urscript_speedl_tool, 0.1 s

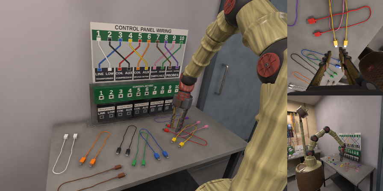R 217 507 768, -12 98 -13, 75 0 -66, 29. Base. Camera 612, 3 40 92, 100 -8 0

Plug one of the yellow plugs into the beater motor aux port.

speedl(in_tool([0.062, 0.017, 0.091, -0.07, -0.09, -0.32]), a=5)
rq_move(199)
set_base([0.000, 0.000, 0.00])
